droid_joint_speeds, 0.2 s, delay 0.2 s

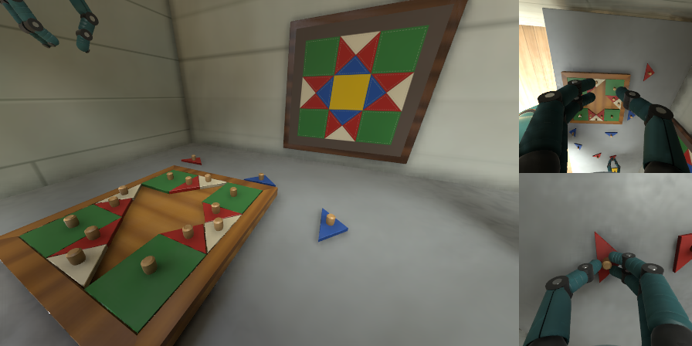R joints 91 71 -80 102 88 -74 -110, 495 -260 25, -1 -1 -100, -95 30 1, 10, tips 0 -14 146, 12 13 147, -12 13 147. L joints 101 116 -65 96 -71 104 9, 375 529 303, 0 1 -100, 100 2 0, 29, tips 0 24 146, 12 -22 147, -12 -22 147. Torso joints 423. Base. Camera 184 41 210, 82 40 -41, 44 -90 0

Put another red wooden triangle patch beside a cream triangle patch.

[0.00, 0.00, 0.00, 0.00, 0.00, 0.00, 0.00, 1.00, 0.000, -0.005, -0.003, 0.000, 0.004, -0.003, 0.000, 0.006, -0.004, 0.00, 0.00, 0.00, 0.00, 0.00, 0.00, 0.00, 0.77, 0.000, 0.000, 0.000, 0.000, 0.000, 0.000, 0.000, 0.000, 0.000, 0.000, 0.000, 0.000, 0.00]
